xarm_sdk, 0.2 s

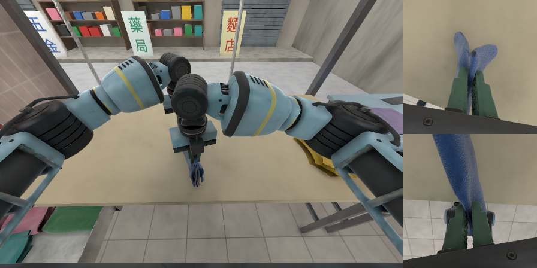R 436 20 971, 0 0 -100, 29 -96 0, 8. L 600 72 969, -1 -1 -100, 28 -96 1, 8. Base. Head 0 45. Camera 194 0 1318, 71 0 -71, 0 -100 0
right.set_servo_cartesian([436.4, 20.2, 970.7, -179.8, 0.1, 16.8])
right.set_gripper_position(62)
left.set_servo_cartesian([599.6, 72.0, 969.0, 179.5, 0.8, 16.1])
left.set_gripper_position(59)
base.move(0.0, 0.0, 0.0)
head.move(-0.1, 45.0)

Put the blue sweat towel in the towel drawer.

right.set_servo_cartesian([440.4, 22.2, 971.7, -179.8, 0.1, 24.3])
right.set_gripper_position(43)
left.set_servo_cartesian([594.6, 96.9, 970.0, 180.0, 0.7, 24.1])
left.set_gripper_position(33)
base.move(-0.1, 0.2, 0.0)
head.move(-0.2, 45.0)
